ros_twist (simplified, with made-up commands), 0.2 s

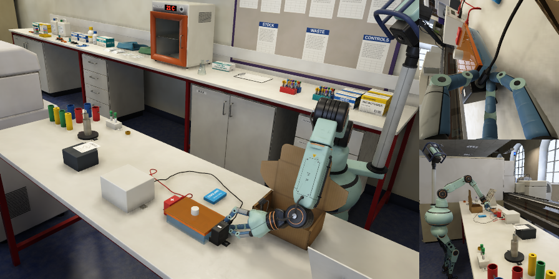R 499 -315 932, -7 -87 -48, 18 47 -87, 14, tips 0 -28 144, 10 3 147, -2 5 148. Base. Camera 1448 -127 1697, -87 -26 -41, -31 95 5

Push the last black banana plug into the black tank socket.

twist: {linear: {x: -0.022, y: 0.011, z: 0.005}, angular: {x: -0.04, y: 0.02, z: 0.02}}
gripper: {position: 0.000}
thumb: {thumb_x: 0.000, thumb_y: -0.004, thumb_z: 0.016}
index: {index_x: -0.016, index_y: -0.009, index_z: 0.001}
middle: {middle_x: 0.111, middle_y: 0.019, middle_z: -0.026}
cmd_vel: {linear: {x: 0.000, y: 0.000}, angular: {z: 0.00}}
